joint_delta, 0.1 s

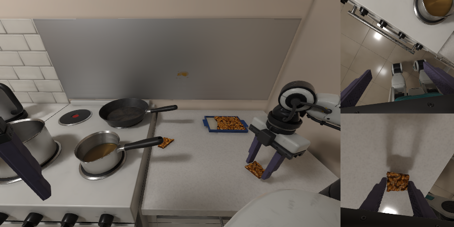R joints 95 126 -84 137 -85 99 122, 180 -467 55, 0 0 -100, -93 36 0, 52. L joints 129 30 -96 105 -54 95 -105, 361 95 228, 0 0 -100, 0 -100 0, 128. Torso joints 323. Base. Head -39 32. Camera 140 -57 445, 66 -54 -53, -63 -78 0

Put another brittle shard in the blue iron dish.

R495436494435491495340497 L499500500500500500500500 B500500500
